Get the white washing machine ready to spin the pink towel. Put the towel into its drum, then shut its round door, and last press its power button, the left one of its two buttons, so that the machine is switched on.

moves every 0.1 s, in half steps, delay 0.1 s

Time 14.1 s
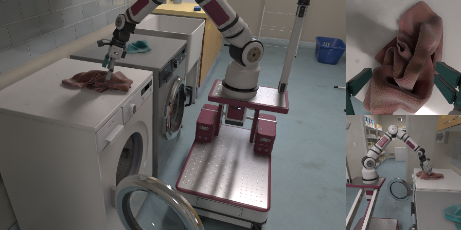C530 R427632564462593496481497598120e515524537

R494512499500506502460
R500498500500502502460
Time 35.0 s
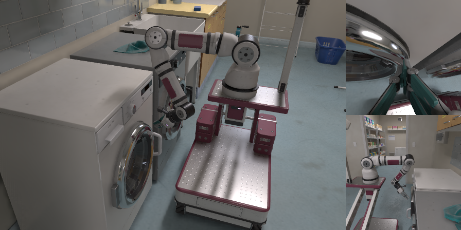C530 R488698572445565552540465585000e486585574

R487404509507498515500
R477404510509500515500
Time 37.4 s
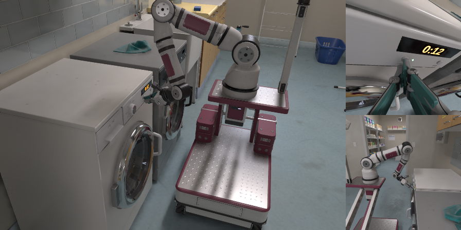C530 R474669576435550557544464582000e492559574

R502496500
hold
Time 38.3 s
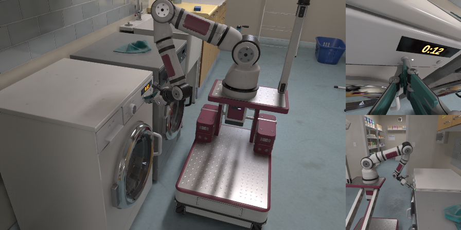C530 R476669576434550557544465582000e491561573

R551486430500500500540
R548482420500500500540
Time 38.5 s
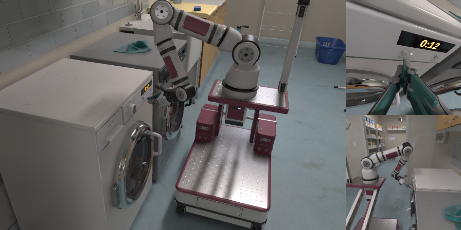C530 R482668570434550556544465583000e490563566

R543484428500500500540e489522441
R535488445500500500540e492520455
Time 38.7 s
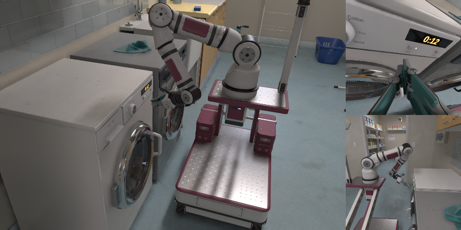C530 R486666561434550556544465583011e488565560

R523490466502500500540e495514467
R512494483500500500540
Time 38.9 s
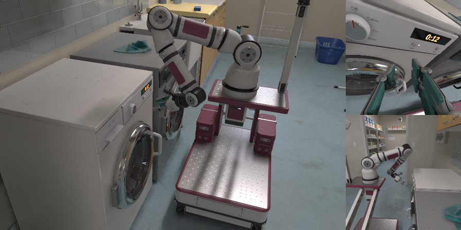C530 R490665556434550556544465583046e488567556

R503496494500500500540
R500498502500500500533
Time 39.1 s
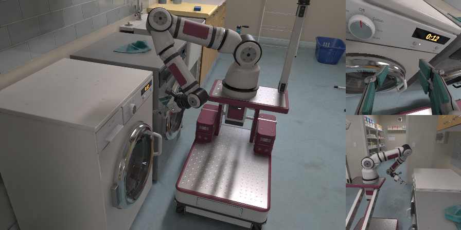C530 R490665554434550556544465583091e488567555

hold
R502496502
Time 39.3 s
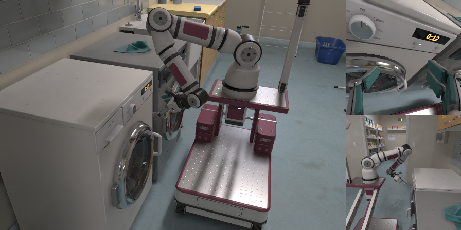C530 R490665554434550556544465583111e488567555

hold
hold
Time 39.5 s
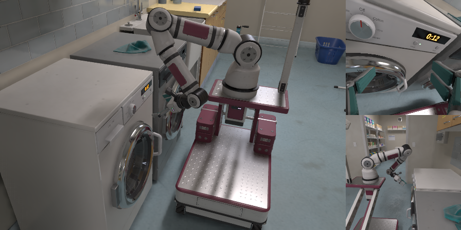C530 R490665554434550556544465583111e488567556

hold
hold
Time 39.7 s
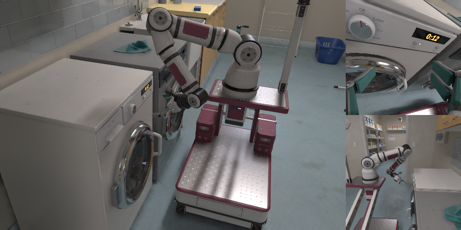C530 R490665554434550556544465583111e488567556

hold
hold
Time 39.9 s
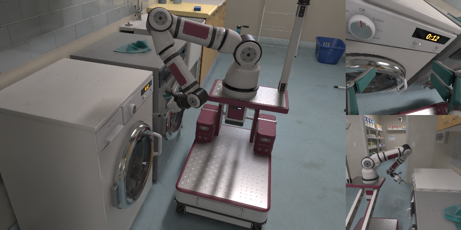C530 R490665554434550556544465583111e488567556

hold
hold
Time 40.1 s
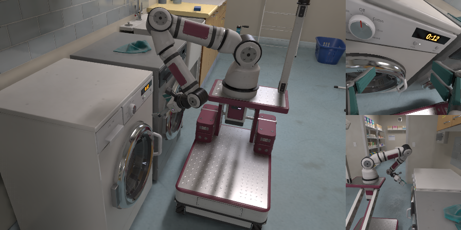C530 R490665554434550556544465583111e488567556

done
